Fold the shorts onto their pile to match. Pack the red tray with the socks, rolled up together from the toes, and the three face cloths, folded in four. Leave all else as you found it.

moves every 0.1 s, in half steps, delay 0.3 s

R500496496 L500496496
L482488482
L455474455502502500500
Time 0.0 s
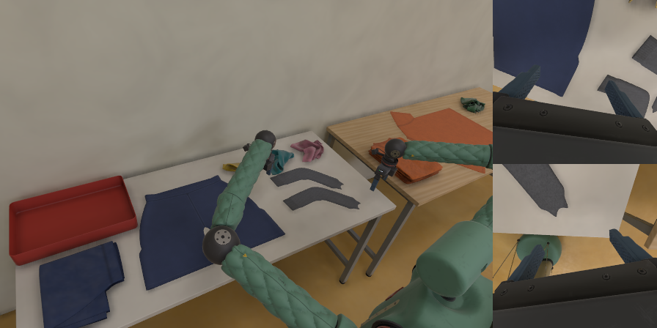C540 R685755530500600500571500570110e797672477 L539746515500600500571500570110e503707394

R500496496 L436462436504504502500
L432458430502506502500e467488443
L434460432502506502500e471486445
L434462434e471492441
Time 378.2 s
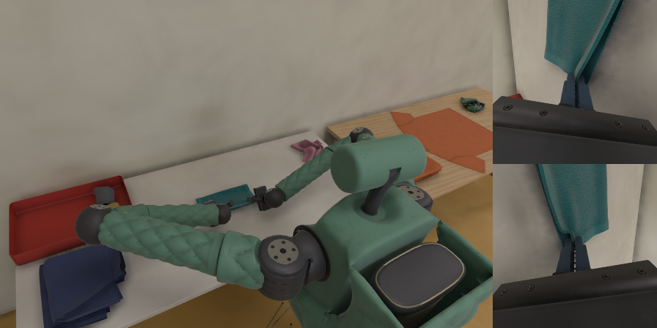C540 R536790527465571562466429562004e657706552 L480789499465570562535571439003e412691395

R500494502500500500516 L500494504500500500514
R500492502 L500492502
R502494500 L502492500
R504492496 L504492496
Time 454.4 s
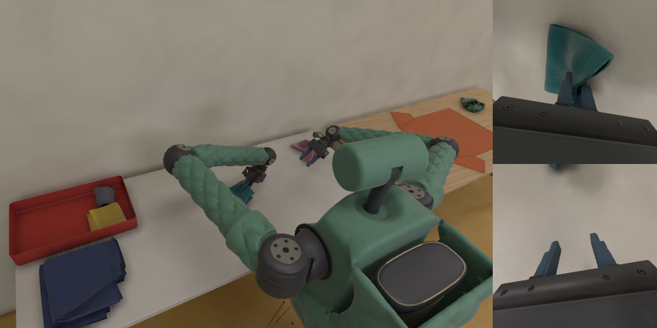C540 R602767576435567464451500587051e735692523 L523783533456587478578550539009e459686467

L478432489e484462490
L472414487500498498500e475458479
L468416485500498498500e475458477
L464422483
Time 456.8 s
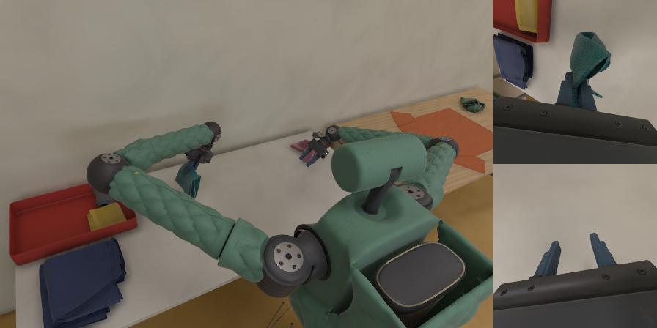C540 R602766576435567464451500587051e735692523 L458737507459588478578547541009e420657414

L413492462e483506450
L413494464e487504456
L417494466e489502458
L421494466e491506462
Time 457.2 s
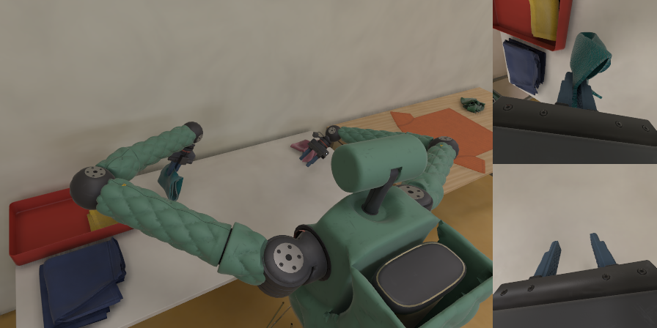C540 R602767576435567464451500587051e735692523 L439734500458588478578547541009e415658399

L421496466e491510464
L421500464e493510468
L421500464500498502500
L421500464
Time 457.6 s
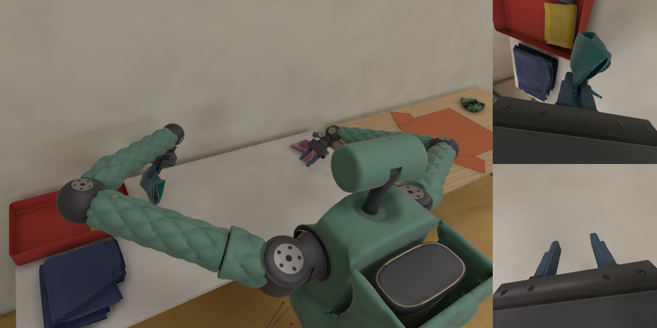C540 R602767576435567464451500587051e735692523 L422734494458588478578547541009e412658387

L421500466500500502500
L421502466498500504500e497508478
L421502466e498504484
L423502466e498506484
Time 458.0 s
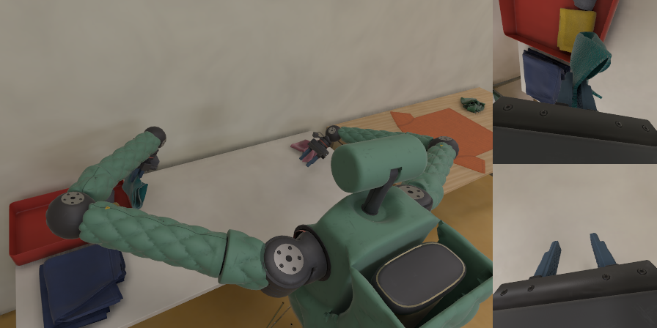C540 R602766576435567464451500587051e735692523 L405734487458588477577548542009e410660377

L423504466e496512482
L421506466500500502500e496514484
L419508464500500504500e498510490
L419510464e498512494
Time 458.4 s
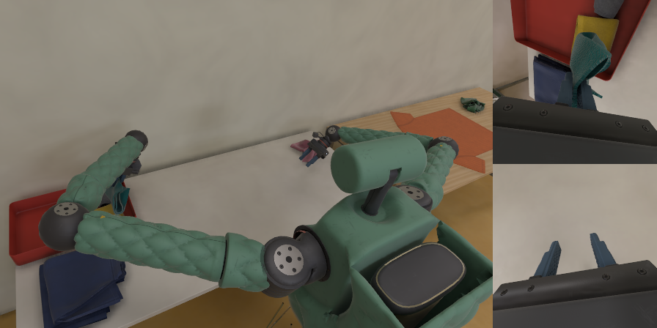C540 R602767576435567464451500587051e735693523 L388736480457587476577549541009e409661369

L423506466e498512498
L423508466500498502500e500506498
L421512464
L419512464498500504500
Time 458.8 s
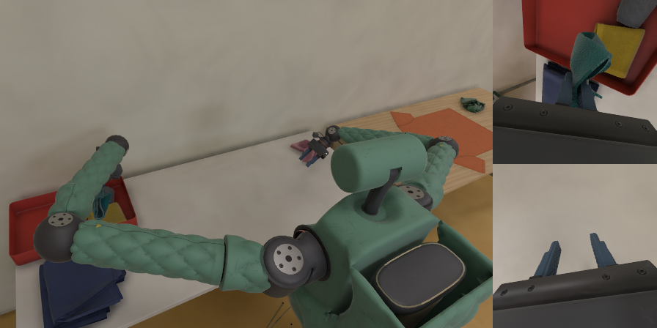C540 R601766576435567464451500587051e735692523 L371738474456587476576550541009e408664363

L421512466
L421516466500500504500
L423518466e498512516
L423518466e497506522
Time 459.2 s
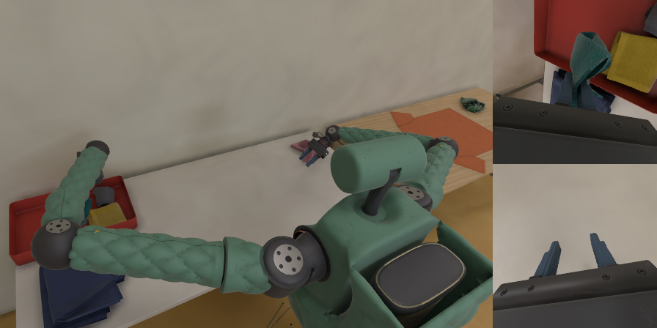C540 R601766576435567464451500587051e735692523 L354741467455586475575551541009e408666359

L427518466500500504500
L453512477
hold
hold
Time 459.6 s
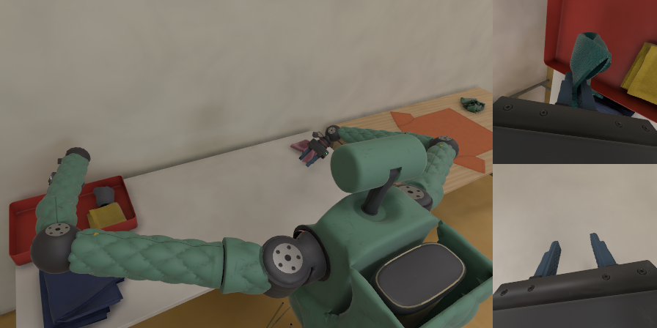C540 R601766576435567464451500587051e735692523 L337745460455585475575552541009e408668358

hold
hold
hold
hold
